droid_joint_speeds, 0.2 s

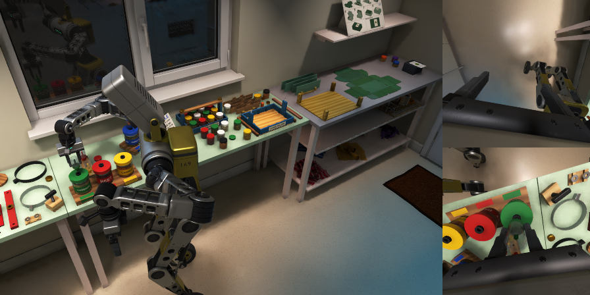R joints 85 47 -78 106 -92 99 133, 432 -194 204, 0 0 -100, 96 28 0, 34. L joints 52 121 -29 126 -59 99 -162, 222 413 335, 0 0 -100, 0 -100 0, 110. Torso joints 412. Base. Camera 72 1205 1307, -20 -76 -62, -97 24 1

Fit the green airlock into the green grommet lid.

[-0.02, 0.01, -0.01, 0.01, -0.02, -0.03, -0.01, 1.00, 0.00, 0.00, 0.00, 0.00, 0.00, 0.00, 0.00, 0.00, 0.000, 0.000, 0.000, 0.00]
